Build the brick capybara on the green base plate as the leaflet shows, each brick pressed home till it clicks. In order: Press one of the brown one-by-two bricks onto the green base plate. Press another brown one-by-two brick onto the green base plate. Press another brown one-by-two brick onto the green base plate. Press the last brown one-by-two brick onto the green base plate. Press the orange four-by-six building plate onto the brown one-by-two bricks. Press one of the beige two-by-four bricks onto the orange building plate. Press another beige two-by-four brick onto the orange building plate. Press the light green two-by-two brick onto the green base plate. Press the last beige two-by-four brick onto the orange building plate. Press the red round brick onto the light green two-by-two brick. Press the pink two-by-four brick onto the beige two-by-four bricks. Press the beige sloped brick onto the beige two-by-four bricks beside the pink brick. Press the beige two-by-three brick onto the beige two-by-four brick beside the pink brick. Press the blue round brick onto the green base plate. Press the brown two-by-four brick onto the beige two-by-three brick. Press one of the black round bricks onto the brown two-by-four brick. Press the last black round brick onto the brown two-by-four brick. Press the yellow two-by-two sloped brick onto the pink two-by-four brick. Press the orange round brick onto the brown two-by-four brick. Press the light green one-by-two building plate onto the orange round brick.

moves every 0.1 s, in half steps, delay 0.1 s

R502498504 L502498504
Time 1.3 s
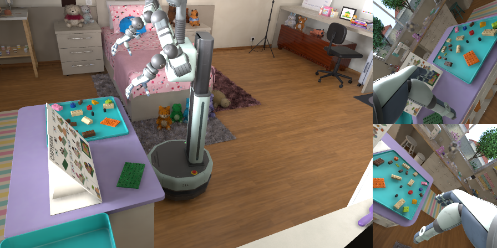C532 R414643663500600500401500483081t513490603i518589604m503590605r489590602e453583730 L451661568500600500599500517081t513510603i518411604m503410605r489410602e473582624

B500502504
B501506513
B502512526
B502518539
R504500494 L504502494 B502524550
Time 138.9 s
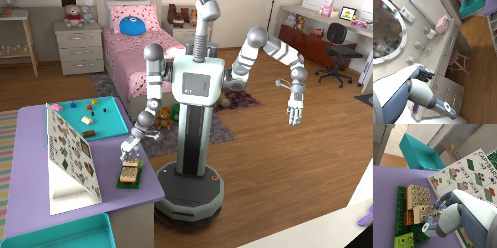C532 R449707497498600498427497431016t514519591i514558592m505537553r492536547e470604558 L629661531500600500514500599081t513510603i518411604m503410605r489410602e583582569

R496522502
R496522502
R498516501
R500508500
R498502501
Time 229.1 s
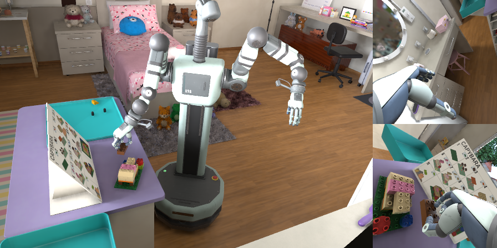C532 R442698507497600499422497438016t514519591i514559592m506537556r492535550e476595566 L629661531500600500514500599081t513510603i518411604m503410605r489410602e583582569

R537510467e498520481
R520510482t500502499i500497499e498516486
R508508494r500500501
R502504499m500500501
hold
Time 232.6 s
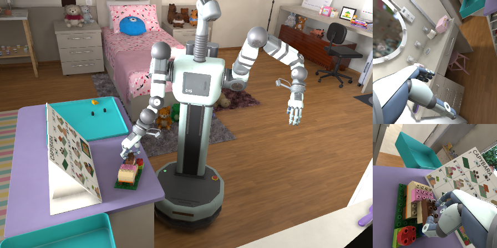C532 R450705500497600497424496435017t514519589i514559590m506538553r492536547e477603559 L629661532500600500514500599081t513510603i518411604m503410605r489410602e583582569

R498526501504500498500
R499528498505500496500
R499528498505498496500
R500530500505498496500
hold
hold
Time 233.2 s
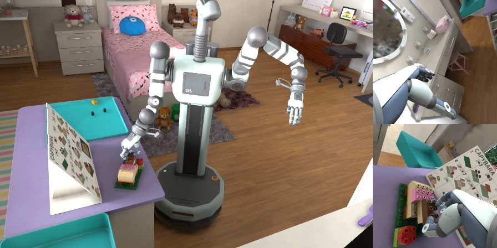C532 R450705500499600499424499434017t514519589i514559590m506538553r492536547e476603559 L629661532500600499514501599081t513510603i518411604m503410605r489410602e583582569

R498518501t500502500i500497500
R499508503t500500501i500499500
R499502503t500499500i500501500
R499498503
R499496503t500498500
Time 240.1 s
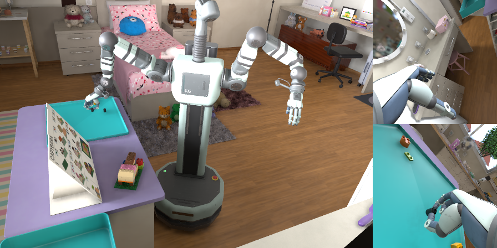C532 R375715620500600500402500482005t515526590i516550591m505537557r492534552e411607603 L628661531500600500514500599081t513510603i518411604m503410605r489410602e583582569

R516430417500490500500m500500497r500500498
R520450393500486500500
R524468382500484500500m500500498r500501498
R529478380499484498500
R537482378499484498500
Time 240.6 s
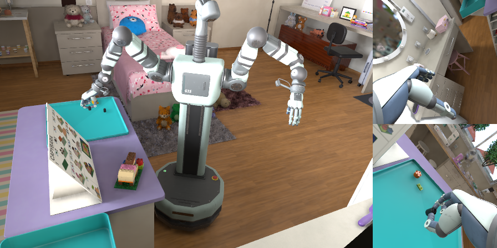C532 R380700593500600501404500471005t515526590i516550591m505537554r492535549e432595585 L629661531500600500514500599081t513510603i518411604m503410605r489410602e583582569

R545484381500484500500t501506498m500501499r500501499
R553486384500484500500
R559488386497482499500
R565490389497482499500
R569492394500484500500
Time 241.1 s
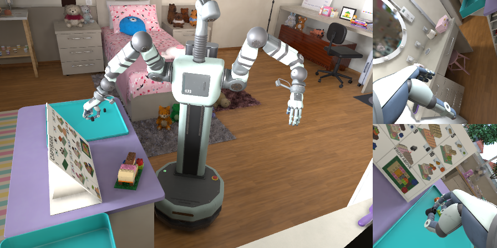C532 R393696560500600500410500456005t515526590i516550591m505538553r492536548e456595569 L629661531500600500514500599081t513510603i518411604m503410605r489410602e583582569

R575496396500484500500
R579498400500484500500e567502497
R581500406500484500500e535484519
R583498405499484498500e513478523
R584498407499484498500e497484517
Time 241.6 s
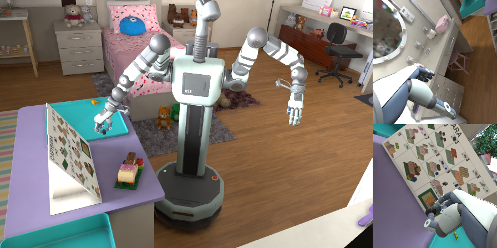C532 R415696531500600501418500443005t515526590i516550591m505538553r492536548e477596566 L629661531500600500514500599081t513510603i518411604m503411605r489410602e583582569

R585500404500482500500e494494505
R586502406500484500500e495506494
R582502412499486498500e503516483
R574504423497488499500e503520479
R559506439e505524478
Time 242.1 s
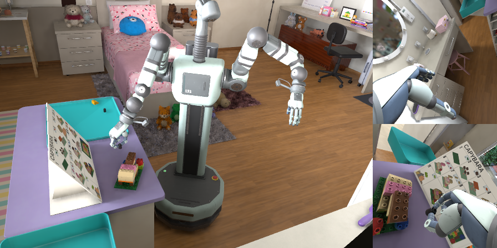C532 R438696505500600501427501432005t515526590i516550591m505538553r492536548e477595567 L629661531500600500514500599081t513510603i518411604m503410605r489410602e583582569

R544508453500496500500e503524479
R528512471e496520482
R512512488499500498500e491514486
R503508496e494508492
Re496504495
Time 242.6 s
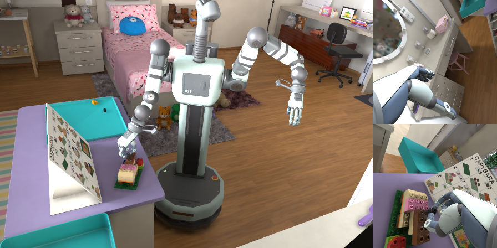C532 R447698495501600500428501430005t515526590i516550591m505538553r492536548e477600562 L629661531500600500514500599081t513510603i518411604m503410605r489410602e583582569

hold
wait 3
R496498502
R495498503
hold
hold
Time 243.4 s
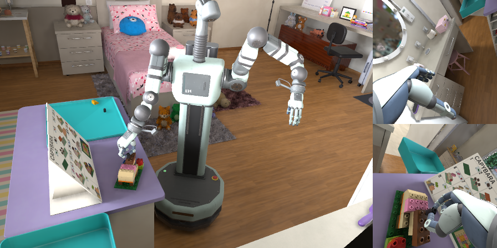C532 R447699495501600500428501430005t515526590i516550591m505538553r492536548e476600562 L629661531500600500514500599081t513510603i518411604m503410605r489410602e583582569

hold
R496504502501500506500
R496508502498498510500
R498508501499498507500
R496506502
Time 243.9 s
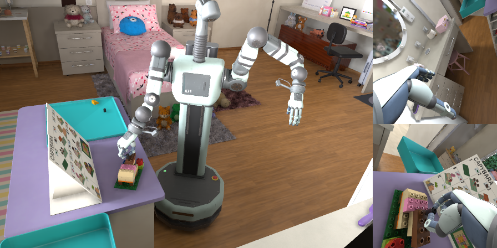C532 R446700495496600500429497430005t515526590i516550591m505538553r492536548e478601561 L629661531500600500514500599081t513510603i518411604m503411605r489410602e583582569

R496504502
hold
R499500503
hold
hold
R499500503
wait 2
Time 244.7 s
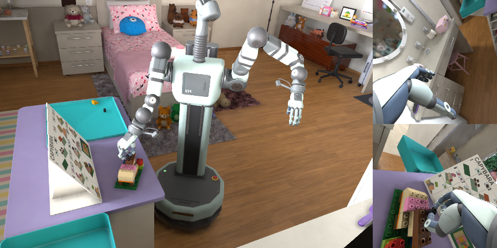C532 R446701495496600500429497430005t515526590i516550591m505538553r492536548e478602560 L629661531500600500514500599081t513510603i518411604m503410605r489410602e583582569

R499500503
hold
hold
R499500503499500498500
R499498503
R496498502499500498500
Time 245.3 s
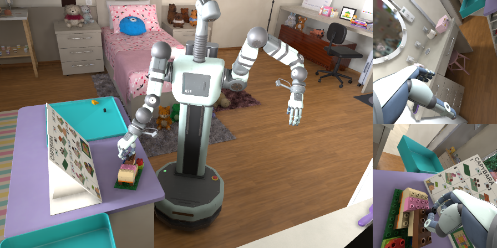C532 R446701495496600500429497430005t515526590i516550591m505538553r492536548e478602560 L629661531500600500514500599081t513510603i518411604m503410605r489410602e583582569

R496498502499500498500
R496500502499500498500
R499502503
R499506503
R499510503
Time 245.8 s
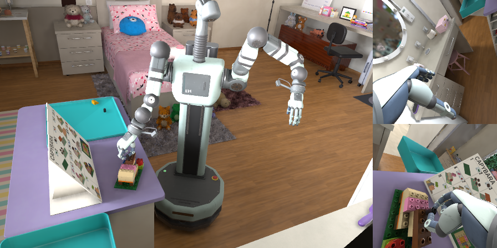C532 R446701495497600499429498430005t515526590i516550591m505538553r492536548e477602560 L629661531500600500514500599081t513510603i518411604m503410605r489410602e583582569

R499512503
R497514504
R496512502
R498508501
hold
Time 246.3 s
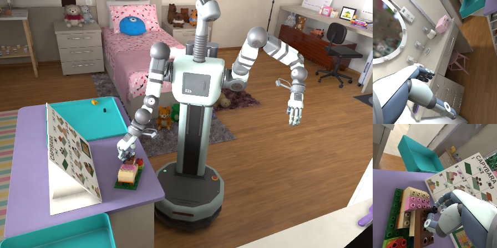C532 R446702495497600499429497430005t515526590i516549591m505538553r492536548e477603559 L629661531500600500514500599081t513510603i518411604m503410605r489410602e583582569

hold
R499504503
R499500503501500497500
R497498504499500494500
R497498504498500490500
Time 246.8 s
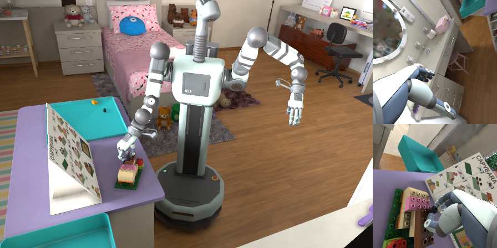C532 R446702495498600499429498430005t515526590i516549591m505538553r492536548e477603559 L629661531500600500514500599081t513510603i518411604m503410605r489410602e583582569

R495498504497500488500t502505499i500495498r500500499
R494500505496500486500t501502500i500497499
R495500503496500491500i500498499m500500501r500500501
Rm500500502
Rm500499503r500499502
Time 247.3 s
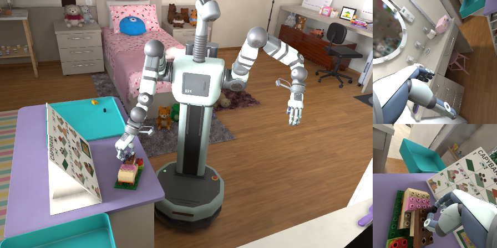C532 R445702495508600496429503430005t516526590i515549591m505538553r492536547e471601561 L629661531500600500514500599081t513510603i518411604m503410605r489410602e583582569

hold
R499500503
R500500504497500504500
R500498504494500505500
R500500504
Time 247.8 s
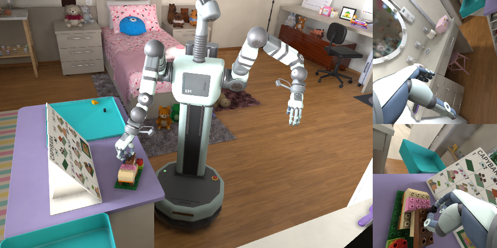C532 R446702495506600495429501430004t516526590i515550591m505537556r492535549e471601561 L629661531500600500514500599081t513510603i518411604m503410605r489410602e583582569

R499502503i501496499r500500501
hold
R499504503
R499506503t499503499
R499508503t499504498i500496498
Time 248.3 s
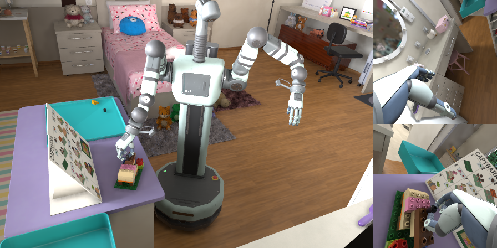C532 R445703495505600493429499430004t516526591i516549592m505537556r492535550e472601561 L629661531500600500514500599081t513510603i518411604m503410605r489410602e583582569

R501508502t500505498m500501499r500500499
R501508502i501495497m500501498r500501498
Rt501505498i501494497
R501504502500500500500t501506498i501493497m500500498r500501498
hold
hold
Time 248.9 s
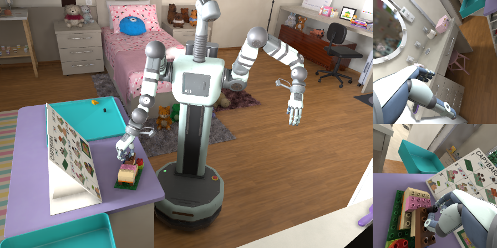C532 R445704495505600493429499430004t515527590i515549591m505538553r492536547e472602560 L629661531500600500514500599081t513510603i518411604m503410605r489410602e583582569

R499502503t500503499i500496498
R499500503t500499500i500499500m500500501r500500501
Ri500501500
Rt500499500
R499498503t500499500i500501500
Rt500498500i500502500
R498492501t499495501i499506500
R498482501i499506500m500499504r500498503
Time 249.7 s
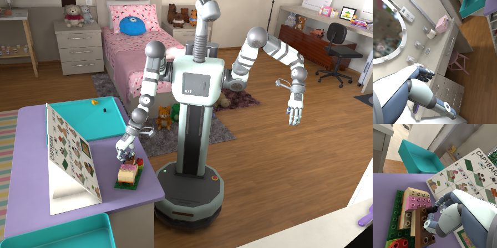C532 R446703495505600494429499430008t515524589i515552591m505538554r492536548e472602560 L629661531500600500514500599081t513510603i518411604m503410605r489410602e583582569

R499468503t499498501m500499506r500498505
R500462504m500499506r500498505
R499474503m500500504r500499504
R498490501m500500503
Rr500500502
